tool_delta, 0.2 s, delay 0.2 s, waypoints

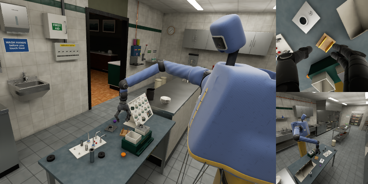R -88 766 1301, 2 100 0, 92 -1 40, 60, tips 0 -42 176, 15 41 178, -15 40 178. Base. Camera 921, 3 34 94, 100 -8 0

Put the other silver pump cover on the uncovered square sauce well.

R569429522501501533501t500501500i500500500m500500500 B500500500
